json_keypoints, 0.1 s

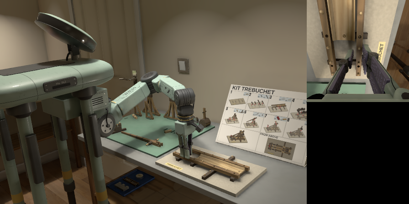R 430 -334 880, 0 0 -100, -100 -3 0, 20. Base. Camera -460 -1110 1454, 65 71 -28, 71 -69 -8
{"arm": {"points": [429.9, -334.5, 999.9, 450.0, -333.8, 879.9, 409.8, -334.9, 879.9]}, "base": [0.0, 0.0, 0.000]}

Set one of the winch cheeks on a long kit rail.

{"arm": {"points": [452.5, -318.2, 1024.2, 475.2, -313.6, 904.3, 429.8, -322.7, 904.2]}, "base": [0.1, 0.0, 0.000]}
